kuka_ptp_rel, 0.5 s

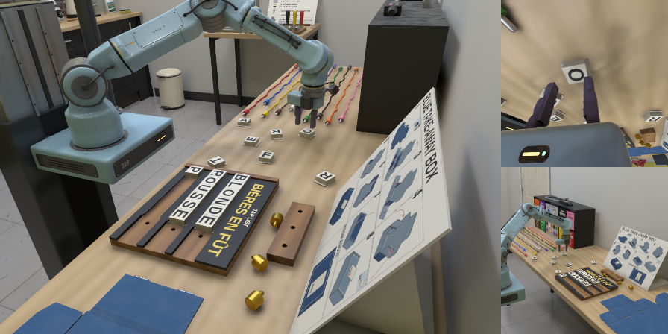R joints -45 63 -44 71 24 75 83, 645 260 45, -1 0 -100, 96 -29 -1, 42. Torso joints 511. Base. Camera 868 -736 473, -34 80 -49, 93 38 -4

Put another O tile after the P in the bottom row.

PTP_REL {A1 0.65, A2 1.72, A3 0.15, A4 -1.44, A5 0.94, A6 -0.88, A7 0.86}
